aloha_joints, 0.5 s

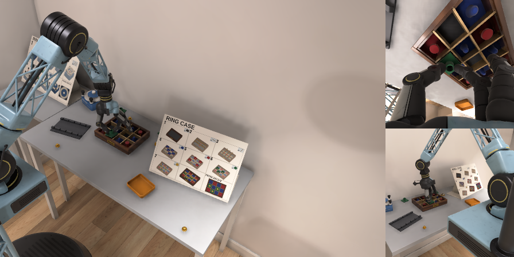R joints 13 40 24 112 -37 42 80, 647 27 873, -6 -15 -99, 73 -68 6, 17, tips 0 -21 176, 30 94 176, 0 20 178, -30 101 174. Torso joints 508. Camera -209 -905 1987, 67 35 -65, 54 -83 11
[0.218, 0.690, 0.420, 1.960, -0.637, 0.726, 1.400, 0.11, 0.000, -0.021, 0.176, 0.030, 0.094, 0.176, 0.000, 0.020, 0.178, -0.030, 0.101, 0.174, 0.508]

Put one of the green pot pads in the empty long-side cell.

[0.269, 0.679, 0.428, 2.022, -0.648, 0.563, 1.393, 0.02, 0.000, -0.013, 0.173, 0.030, 0.094, 0.176, 0.000, 0.007, 0.174, -0.030, 0.095, 0.176, 0.508]
